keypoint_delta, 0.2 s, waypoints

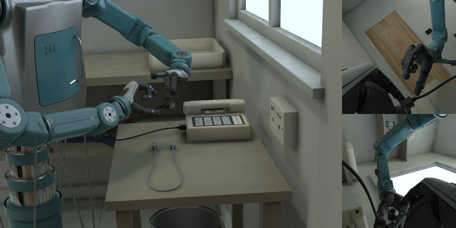R -64 385 1494, 73 42 54, -5 -75 65, 28, tips 15 17 125, 15 77 125, 7 44 74. L -25 400 1524, -14 76 -64, 2 65 76, 1, tips 16 -36 124, 16 -60 126, 7 -44 65. Base. Camera 511, -1 27 96, 100 4 0

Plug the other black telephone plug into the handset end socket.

R500500500500503498499496504t500500500i500500500m500500499 L500500500500498497500503504t501494498i501506498m500500500 B500500500
